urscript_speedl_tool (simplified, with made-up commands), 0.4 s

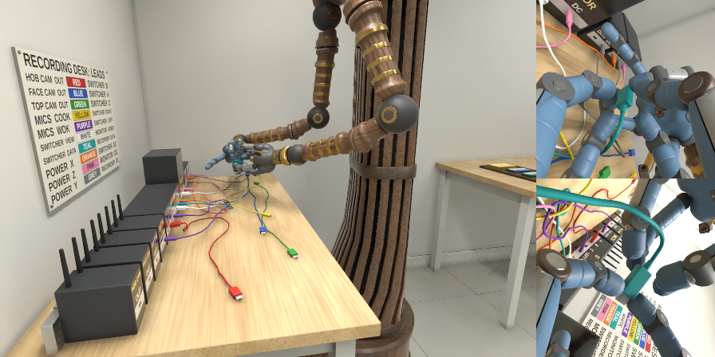R -161 276 1367, -4 18 -98, -18 -97 -17, 12, tips 0 -15 162, 118 -2 176, 0 16 162, -116 0 177. L -126 268 1353, -83 17 53, -33 -91 -23, 34, tips 0 27 179, 28 0 179, 0 -27 179, -29 0 180. Base. Camera 436, -1 25 97, 100 3 0

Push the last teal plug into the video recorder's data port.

right: speedl(in_tool([0.000, 0.000, 0.001, 0.00, 0.00, 0.00]), a=5)
right: rq_move(255)
right: set_thumb([0.000, 0.000, 0.000])
right: set_index([0.000, 0.000, 0.000])
right: set_middle([0.000, 0.000, 0.000])
right: set_ring([0.000, 0.000, 0.000])
left: speedl(in_tool([-0.011, 0.001, -0.048, 0.00, -0.06, -0.57]), a=5)
left: rq_move(209)
left: set_thumb([0.000, 0.000, 0.000])
left: set_index([0.000, 0.000, 0.000])
left: set_middle([0.000, 0.000, 0.000])
left: set_ring([0.003, 0.000, -0.001])
set_base([0.000, 0.000, 0.000])
